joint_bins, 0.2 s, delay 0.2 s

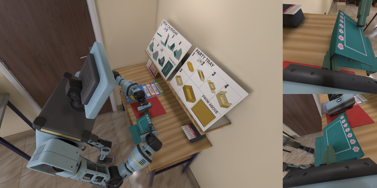R joints 66 2 -37 86 74 -95 119, 448 78 93, -34 69 -64, 90 43 -1, 0. L joints 42 59 -34 118 -105 41 -37, 478 215 50, 44 -65 -62, -89 -43 -19, 2. Torso joints 395. Base. Camera 473 -458 1106, -6 66 -75, 100 9 0

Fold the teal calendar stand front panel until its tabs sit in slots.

129 126 127 120 127 131 122 0 126 129 128 131 120 125 128 1 128 128 128 128
